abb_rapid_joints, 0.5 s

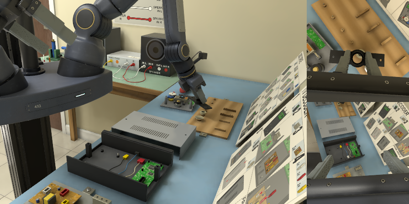R joints -17 5 -23 114 37 54 56, 415 -130 363, 24 70 -67, 95 -3 30, 110. L joints 27 37 -9 122 54 -33 153, 370 472 81, 22 49 -84, 92 -39 1, 32. Torso joints 577. Base. Camera 883 -364 454, -62 68 -38, 73 69 4
T_ROB_R: MoveAbsJ [-16.6,5.3,-22.5,114.2,36.5,54.2,56.0], vmax, fine, tool0;
T_ROB_R: g_MoveTo 110.0;
T_ROB_L: MoveAbsJ [26.7,36.8,-9.0,122.1,54.4,-32.8,152.6], vmax, fine, tool0;
T_ROB_L: g_MoveTo 32.3;
Set_torso [576.8];
Set_base [0.0,0.0,0.0];

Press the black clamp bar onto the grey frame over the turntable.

T_ROB_L: MoveAbsJ [27.4,36.5,-10.5,124.1,83.2,-40.2,163.1], vmax, fine, tool0;
T_ROB_L: g_MoveTo 0.0;
